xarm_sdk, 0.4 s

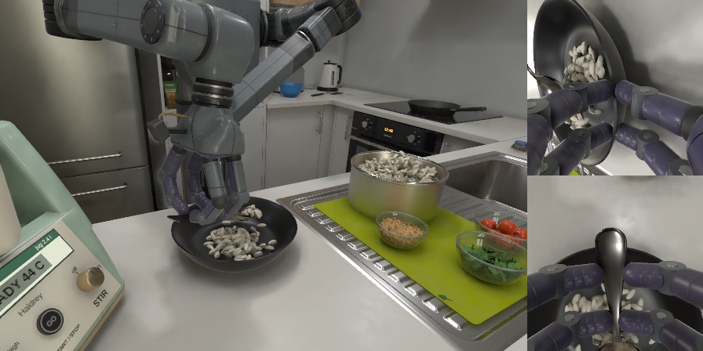R 764 -301 987, 6 -17 -98, -94 -34 0, 14, tips 22 -18 155, 22 16 156, -22 12 156, -22 -12 156. L 641 -204 947, 72 -19 -67, -65 17 -74, 0, tips 22 7 174, 22 -11 175, -22 -10 175, -22 8 175. Camera 1194 -420 1244, -81 44 -39, 47 88 3
right.set_servo_cartesian([763.9, -301.0, 986.9, 179.8, -10.6, -70.4])
right.set_gripper_position(79)
right.move_thumb(22.1, -17.7, 155.2)
right.move_index(22.1, 15.5, 155.5)
right.move_middle(-22.1, 11.5, 156.4)
right.move_ring(-22.1, -11.8, 156.3)
left.set_servo_cartesian([640.5, -204.5, 947.3, -131.9, -0.1, -104.8])
left.set_gripper_position(0)
left.move_thumb(21.9, 7.1, 174.5)
left.move_index(22.1, -10.7, 175.2)
left.move_middle(-22.1, -9.8, 175.4)
left.move_ring(-22.1, 8.1, 175.1)

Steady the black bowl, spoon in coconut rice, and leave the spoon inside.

right.set_servo_cartesian([762.9, -297.6, 958.6, 180.2, -5.1, -70.5])
right.set_gripper_position(0)
right.move_thumb(22.1, -15.7, 155.2)
right.move_index(22.1, 12.1, 153.8)
right.move_middle(-22.1, 7.4, 154.7)
right.move_ring(-22.1, -6.0, 151.7)
left.set_servo_cartesian([641.0, -204.5, 946.0, -131.6, 0.0, -104.8])
left.set_gripper_position(2)
left.move_thumb(21.9, -12.1, 164.3)
left.move_index(23.1, 26.3, 152.2)
left.move_middle(-21.1, 25.2, 154.4)
left.move_ring(-21.1, -22.9, 158.1)
